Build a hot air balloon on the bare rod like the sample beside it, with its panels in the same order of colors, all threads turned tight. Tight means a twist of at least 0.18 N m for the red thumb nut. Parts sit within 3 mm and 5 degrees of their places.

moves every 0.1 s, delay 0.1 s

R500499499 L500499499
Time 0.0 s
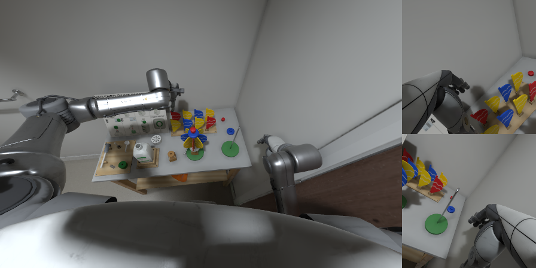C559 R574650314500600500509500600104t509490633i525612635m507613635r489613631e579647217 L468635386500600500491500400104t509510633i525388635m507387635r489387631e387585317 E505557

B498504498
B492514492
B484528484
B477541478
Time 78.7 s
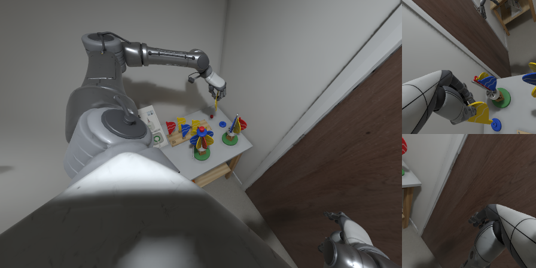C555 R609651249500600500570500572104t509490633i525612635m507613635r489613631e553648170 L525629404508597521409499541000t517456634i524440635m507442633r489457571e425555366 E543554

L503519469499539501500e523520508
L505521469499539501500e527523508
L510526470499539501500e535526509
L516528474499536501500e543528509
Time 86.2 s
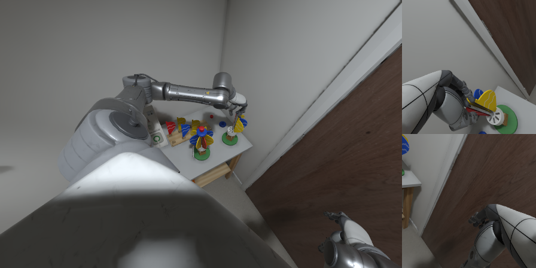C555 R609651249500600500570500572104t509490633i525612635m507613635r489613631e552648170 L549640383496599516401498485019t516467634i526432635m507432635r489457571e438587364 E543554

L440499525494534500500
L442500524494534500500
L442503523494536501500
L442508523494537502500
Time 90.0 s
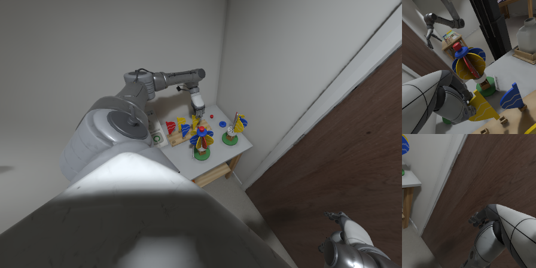C555 R609650248500600500570500572104t509490633i525612635m507613635r489613631e553648170 L496664405498600498452501588000t518455634i525439636m506442633r489457571e440583366 E543554

L536475508500466500500e492487501
L542478509501462499500e492487501
L544479510501460499500
L544479510501459499500
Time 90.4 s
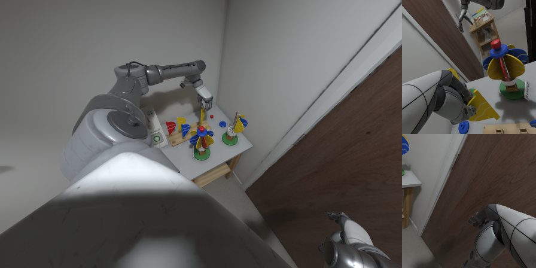C555 R609651248500600500570500572104t509490633i525612635m507613635r489613631e553648170 L509654409499600497418501558000t518455634i525439636m506442633r489457571e436577366 E543554

L544479510502458499500
L544479510502459499500
L544480509502462499500
L541485505502467499500
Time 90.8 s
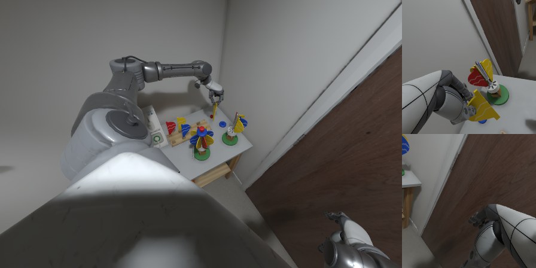C555 R609651248500600500570500572104t509490633i525612635m507613635r489613631e553648170 L527646413499600498400499504000t518455634i525439636m506442633r489457571e435573367 E543554

L536493497502474499500
L530504486502480499500
L525514477502484499500
L520518474502489499500
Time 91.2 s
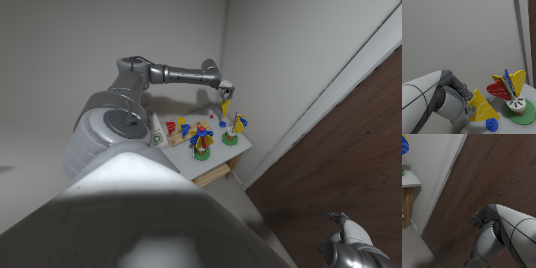C555 R609651248500600500570500572104t509490633i525612635m507613635r489613631e552648170 L540643414500600499405500469000t518455634i525439636m506442633r489457571e439574368 E543554

L515517476
L509511484
L504505491
L501501497
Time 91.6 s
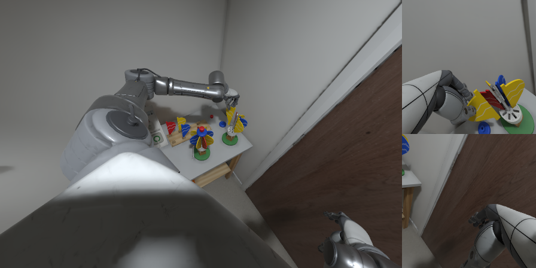C555 R609651249500600500570500572104t509490633i525612635m507613635r489613631e553648170 L548650404501600501410501457000t518455634i525439636m506442633r489457571e442583367 E543554

hold
hold
hold
L500500497499504496500
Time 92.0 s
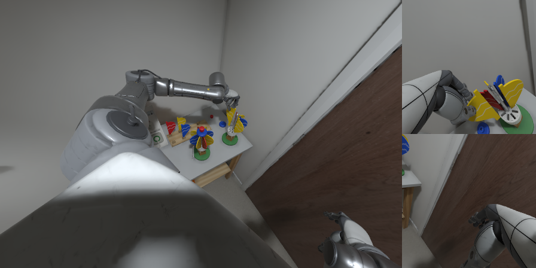C555 R609651248500600500570500572104t509490633i525612635m507613635r489613631e553648170 L548650404501600501410501457000t518455634i525439636m506442633r489457571e442584366 E543554

L501501494498508494500
L501502492498507495500
L503501492
L503502493
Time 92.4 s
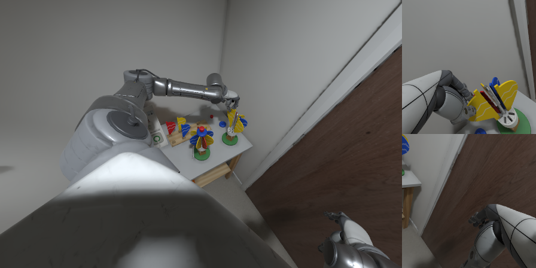C555 R609651248500600500570500572104t509490633i525612635m507613635r489613631e553648170 L549651402507600498407506464000t518455634i525439636m506442633r489457571e440583366 E543554

L502502496
L501504498
L500506499
L500509498
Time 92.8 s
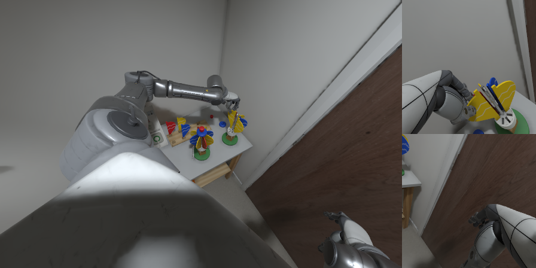C555 R609651249500600500570500572104t509490633i525612635m507613635r489613631e553648170 L550653401507600498407506464000t518455634i525439636m506442633r489457571e441585366 E543554

L500511498
L500511498
L500509499
L500505499
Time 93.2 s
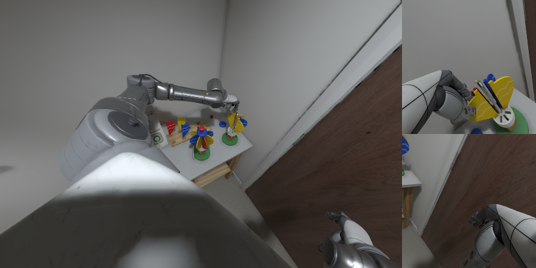C555 R609651248500600500570500572104t509490633i525612635m507613635r489613631e553648170 L550658401507600498407506464000t518455634i525439636m506442633r489457571e442587365 E543554

L500502498
L500500498
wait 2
Lt500499500i500502499m500502499
L500497499t500499500i500501500m500501500
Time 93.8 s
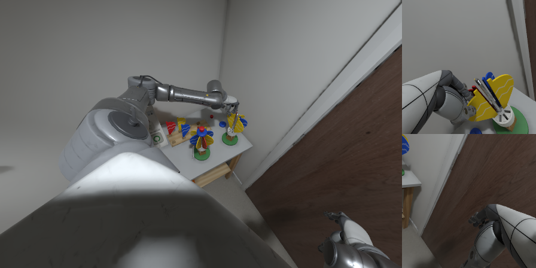C555 R609651248500600500570500572104t509490633i525612635m507613635r489613631e553648170 L550659401507600498407506464000t518455634i525439636m506442633r489457571e442589365 E543554

L499496499t500501500i500499500m500499500
L499494499
L499488498i500498500m500499500
L499479498t500501500i500498500m500499500e498486505
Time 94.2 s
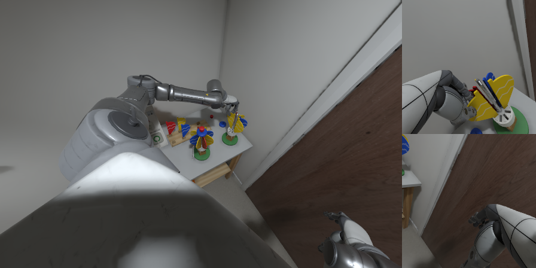C555 R609651248500600500570500572104t509490633i525612635m507613635r489613631e553648170 L550658401507600498407506464002t517458634i525438636m506440633r489457571e441588365 E543554

L498468499500502500500t499505500i500495500m500494500
L495462499500505500500t499509500i500495500m500492501
L487466498500509500500
L478477497500513501500m501497501
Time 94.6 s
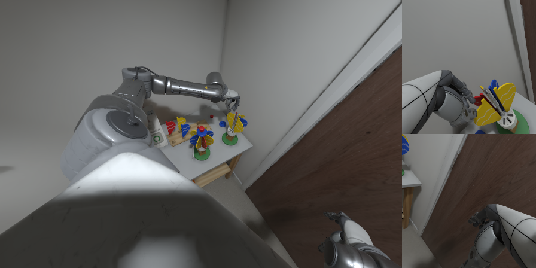C555 R609650248500600500570500572104t509490633i525612635m507613635r489613631e553648170 L549647401507600498406506467011t517462634i525433636m506435634r489457571e439580367 E543554

L463493496500519501500
L451506495500525501500m501500501
L442514495500531502500e478492493
L440516494500535502500e482509491
